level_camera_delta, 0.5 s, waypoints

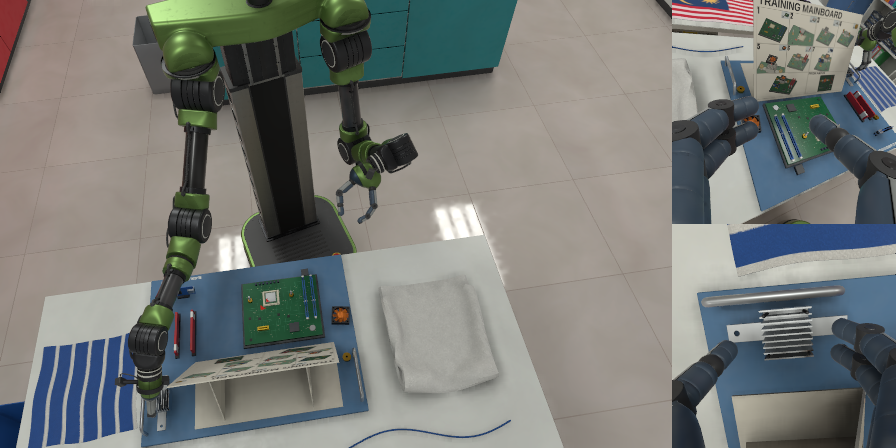R -538 1400 386, -24 97 -3, -15 -1 99, 77, tips 0 -48 146, 12 47 147, -12 47 147. L 13 1167 819, -36 45 -82, -93 -23 28, 42, tips 0 30 145, 12 -29 147, -12 -29 147. Base. Camera 2247, -2 83 56, 100 3 0

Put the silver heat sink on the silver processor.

R498553502499501500501t500499500i500500500 L500500500500500500501t500501500i500500500m500500500 B500500500
